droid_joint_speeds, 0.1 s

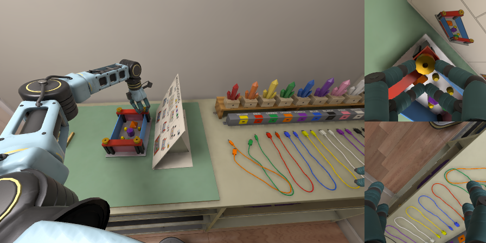R joints -25 118 31 108 115 -85 -46, 431 -339 274, 0 0 -100, 24 97 0, 112, tips 19 -66 131, 19 66 131, -19 66 131, -19 -66 131. L joints 91 59 -101 60 96 -81 74, 539 482 118, 0 0 -100, -28 -96 0, 22, tips 19 19 130, 19 -19 131, -19 -7 127, -19 6 127. Torso joints 700. Base. Head 27 45. Camera 126 37 603, 63 32 -71, 45 -89 0

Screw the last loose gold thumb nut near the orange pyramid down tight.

[0.00, -0.01, -0.01, 0.01, -0.01, 0.01, 0.00, 0.00, 0.000, 0.000, 0.000, 0.000, 0.000, 0.000, 0.000, 0.000, 0.000, 0.000, 0.000, 0.000, -0.10, -0.15, 0.09, -0.33, 0.01, -0.03, -2.27, 0.93, 0.000, 0.000, 0.000, 0.000, 0.000, 0.000, 0.000, 0.000, 0.000, 0.000, 0.000, 0.000, 0.006, 0.000, 0.000, 0.00, 0.00, 0.00]
